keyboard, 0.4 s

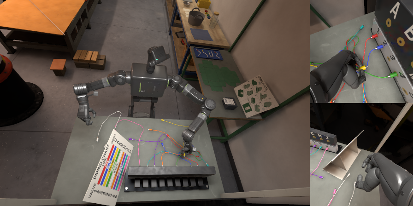R -275 893 440, 36 93 -5, -13 0 -99, 14, tips 18 26 106, 17 68 108, 6 44 74, -10 40 66, -22 40 59. L 406 1127 305, -37 85 -38, -90 -43 -7, 1, tips 17 -34 106, 19 -56 108, 7 -45 62, -10 -43 56, -22 -42 51. Base. Camera 2057, 12 81 57, 99 -15 0

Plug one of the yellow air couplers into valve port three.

L> f30 s22 x1
